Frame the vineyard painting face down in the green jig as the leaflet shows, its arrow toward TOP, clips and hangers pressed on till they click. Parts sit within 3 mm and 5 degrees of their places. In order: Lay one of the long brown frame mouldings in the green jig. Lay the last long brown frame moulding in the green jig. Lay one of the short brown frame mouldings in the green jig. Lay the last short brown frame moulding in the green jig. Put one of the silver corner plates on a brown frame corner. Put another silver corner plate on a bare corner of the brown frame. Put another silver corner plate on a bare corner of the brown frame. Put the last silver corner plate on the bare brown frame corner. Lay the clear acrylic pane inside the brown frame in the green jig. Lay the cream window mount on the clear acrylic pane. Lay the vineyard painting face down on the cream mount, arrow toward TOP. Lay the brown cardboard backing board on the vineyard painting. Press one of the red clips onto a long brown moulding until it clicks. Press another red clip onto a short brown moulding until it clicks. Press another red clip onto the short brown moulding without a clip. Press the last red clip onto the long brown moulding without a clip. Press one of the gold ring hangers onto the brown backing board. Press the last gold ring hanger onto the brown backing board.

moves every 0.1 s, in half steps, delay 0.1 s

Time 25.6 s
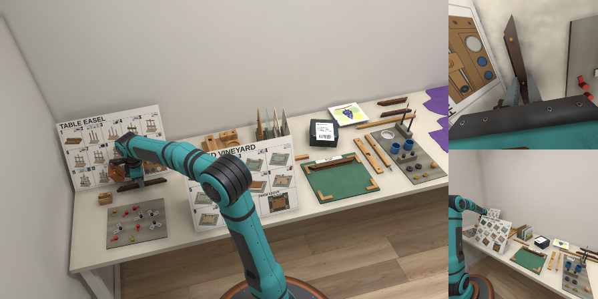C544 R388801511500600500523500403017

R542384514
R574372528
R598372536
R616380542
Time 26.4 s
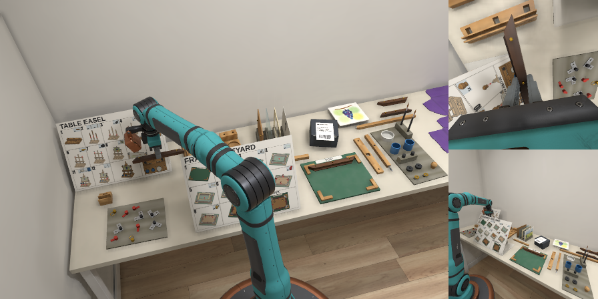C544 R414767521499600500523500403017

R646410545
R652420544
R656428543
R661438542
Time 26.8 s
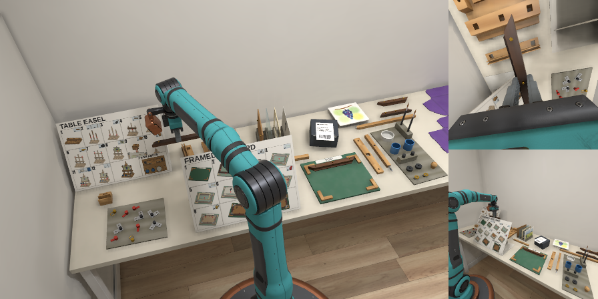C544 R436753528499600500523500403017

R665444541
R667454540
R669464540
R672474539
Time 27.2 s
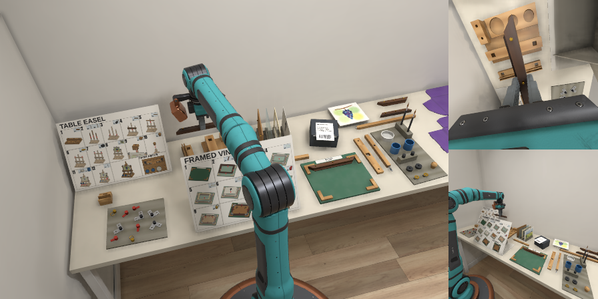C544 R461745535499600500523500403017

R672482537
R673490535
R675494535
R675498533
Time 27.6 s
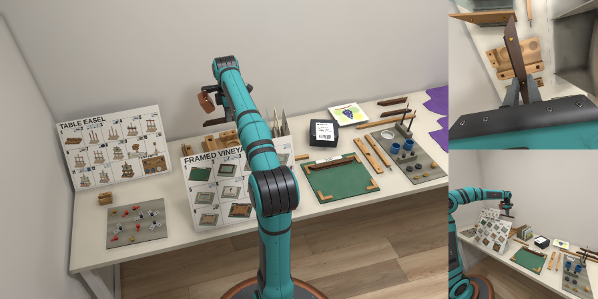C544 R488742541499600500523500403017

R675500533
R674504527
R674508519
R675516507
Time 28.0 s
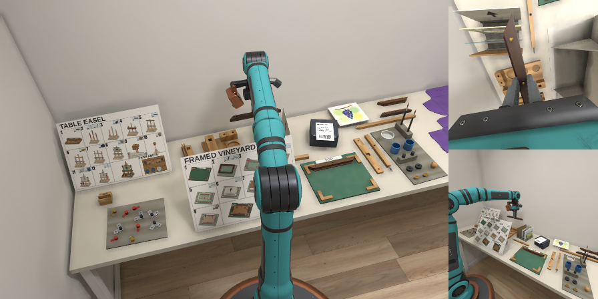C544 R515742546499600500523500403017

R674524496
R671534481
R666542466
R660552450
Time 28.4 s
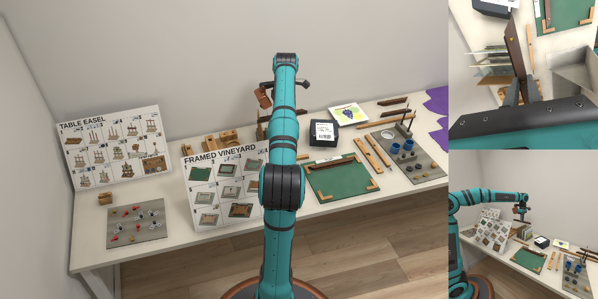C544 R542746545499600500523500403017

R651560435
R638568420
R627572407
R616578394
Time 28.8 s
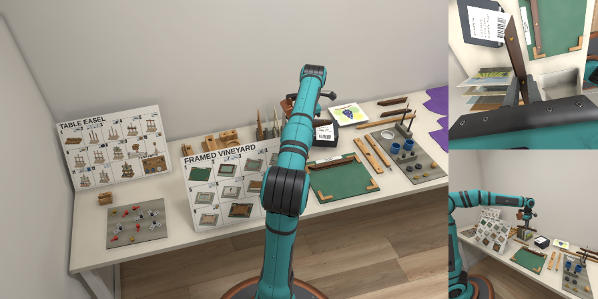C544 R565756536499600500523500403017

R605582387
R596586381
R591590378
R587590375499502498500
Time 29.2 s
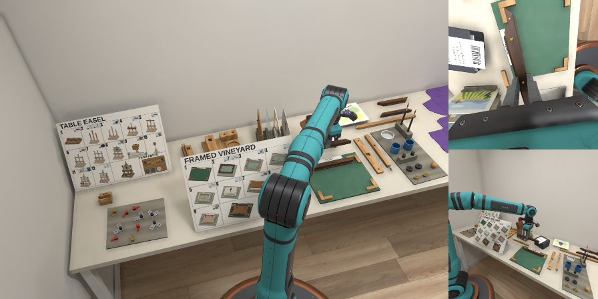C544 R582768518499600500523501403017

R585590374
R582590378
R576590386
R555584414
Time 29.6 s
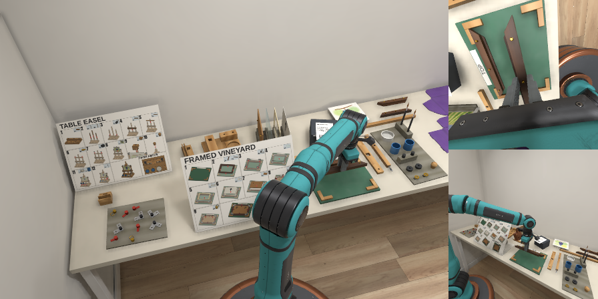C544 R595782500499600500522501403017

R533574444
R515550473
hold
hold
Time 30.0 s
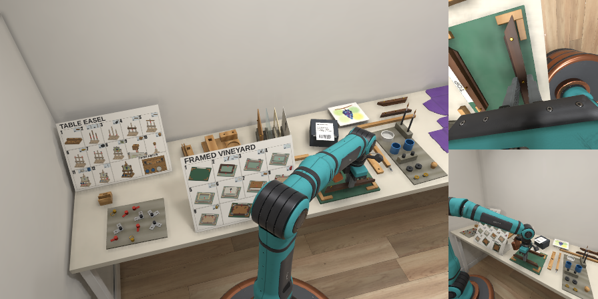C544 R601794491500600500522500403017

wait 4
R497498497
hold
hold
hold
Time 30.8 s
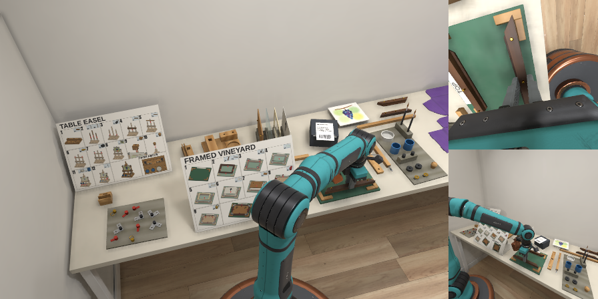C544 R601794491500600500522500403017

hold
R496502499501500504500
R494506501500500508500
R494512501498500508500
R496514501499500506500
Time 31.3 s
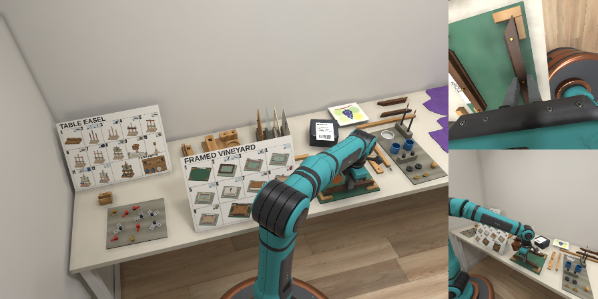C544 R601795491498600500522500402017

R500514500
R504510501
R504510499500500498500
R502510498501500494500
